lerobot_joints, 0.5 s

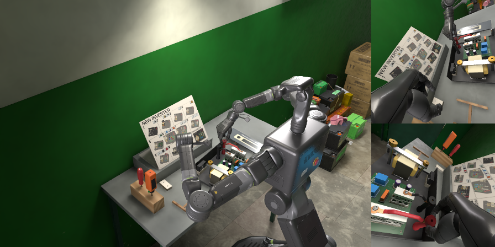R joints 91 41 -109 94 113 -40 -40, 464 -101 111, 0 -1 -100, 18 98 -1, 10, tips 14 28 124, 15 64 125, 7 44 67, -9 40 59, -21 39 53. L joints 44 83 -28 123 99 -69 -8, 367 302 273, 0 0 -100, -71 71 0, 19, tips 15 -23 124, 15 -71 125, 6 -43 74, -10 -40 66, -22 -39 59. Torso joints 365. Base. Camera -531 1197 1375, 58 -57 -57, -70 -71 -1
{"right_j1.pos": 91.0, "right_j2.pos": 41.0, "right_j3.pos": -108.9, "right_j4.pos": 94.4, "right_j5.pos": 112.7, "right_j6.pos": -40.3, "right_j7.pos": -40.3, "right_grip.pos": 11, "right_thumb_x.pos": 14.0, "right_thumb_y.pos": 28.4, "right_thumb_z.pos": 124.1, "right_index_x.pos": 15.4, "right_index_y.pos": 63.9, "right_index_z.pos": 125.1, "right_middle_x.pos": 6.9, "right_middle_y.pos": 43.7, "right_middle_z.pos": 66.7, "right_ring_x.pos": -9.5, "right_ring_y.pos": 40.2, "right_ring_z.pos": 58.6, "right_little_x.pos": -21.0, "right_little_y.pos": 39.1, "right_little_z.pos": 53.5, "left_j1.pos": 43.8, "left_j2.pos": 82.7, "left_j3.pos": -27.8, "left_j4.pos": 122.6, "left_j5.pos": 98.9, "left_j6.pos": -69.3, "left_j7.pos": -7.7, "left_grip.pos": 20, "left_thumb_x.pos": 15.4, "left_thumb_y.pos": -23.2, "left_thumb_z.pos": 124.2, "left_index_x.pos": 14.9, "left_index_y.pos": -70.9, "left_index_z.pos": 125.4, "left_middle_x.pos": 6.0, "left_middle_y.pos": -43.2, "left_middle_z.pos": 73.7, "left_ring_x.pos": -9.7, "left_ring_y.pos": -40.4, "left_ring_z.pos": 65.7, "left_little_x.pos": -21.6, "left_little_y.pos": -38.8, "left_little_z.pos": 59.1, "t1.pos": 365.3, "forward.pos": 0.0, "left.pos": 0.0, "turn_left.pos": 0.0}

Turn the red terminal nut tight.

{"right_j1.pos": 97.5, "right_j2.pos": 42.2, "right_j3.pos": -117.8, "right_j4.pos": 107.7, "right_j5.pos": 69.4, "right_j6.pos": -32.4, "right_j7.pos": 29.3, "right_grip.pos": 0, "right_thumb_x.pos": 18.0, "right_thumb_y.pos": 43.4, "right_thumb_z.pos": 120.1, "right_index_x.pos": 17.4, "right_index_y.pos": 49.0, "right_index_z.pos": 120.5, "right_middle_x.pos": 6.9, "right_middle_y.pos": 44.3, "right_middle_z.pos": 63.2, "right_ring_x.pos": -10.0, "right_ring_y.pos": 41.6, "right_ring_z.pos": 56.4, "right_little_x.pos": -20.9, "right_little_y.pos": 40.1, "right_little_z.pos": 52.3, "left_j1.pos": 43.1, "left_j2.pos": 82.5, "left_j3.pos": -26.6, "left_j4.pos": 122.6, "left_j5.pos": 98.9, "left_j6.pos": -69.9, "left_j7.pos": -7.6, "left_grip.pos": 20, "left_thumb_x.pos": 15.8, "left_thumb_y.pos": -22.7, "left_thumb_z.pos": 124.2, "left_index_x.pos": 14.8, "left_index_y.pos": -70.7, "left_index_z.pos": 125.4, "left_middle_x.pos": 5.8, "left_middle_y.pos": -43.7, "left_middle_z.pos": 73.5, "left_ring_x.pos": -9.8, "left_ring_y.pos": -40.4, "left_ring_z.pos": 65.8, "left_little_x.pos": -21.3, "left_little_y.pos": -39.3, "left_little_z.pos": 59.8, "t1.pos": 363.6, "forward.pos": 0.0, "left.pos": 0.1, "turn_left.pos": 0.0}
